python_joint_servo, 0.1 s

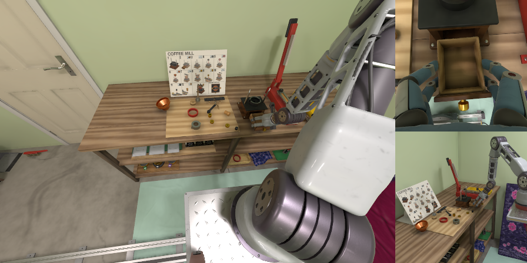R joints 36 51 124 -39 -28 96, 673 -258 43, 54 -2 -84, -4 -100 0, 77, tips 18 -48 147, 18 45 147, -18 47 147, -18 -46 147. Torso joints 550. Base. Head -6 54. Camera 195 183 672, 58 -6 -81, -10 -99 0
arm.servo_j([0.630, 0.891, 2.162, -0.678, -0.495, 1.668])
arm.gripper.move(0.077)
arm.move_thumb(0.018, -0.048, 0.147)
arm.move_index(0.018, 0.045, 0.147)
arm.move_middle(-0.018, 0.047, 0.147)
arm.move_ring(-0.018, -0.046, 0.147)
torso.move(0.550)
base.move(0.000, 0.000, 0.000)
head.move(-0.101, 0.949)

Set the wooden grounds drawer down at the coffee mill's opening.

arm.servo_j([0.614, 0.891, 2.143, -0.673, -0.462, 1.686])
arm.gripper.move(0.061)
arm.move_thumb(0.018, -0.030, 0.146)
arm.move_index(0.019, 0.019, 0.144)
arm.move_middle(-0.017, 0.021, 0.144)
arm.move_ring(-0.017, -0.019, 0.143)
head.move(-0.102, 0.948)
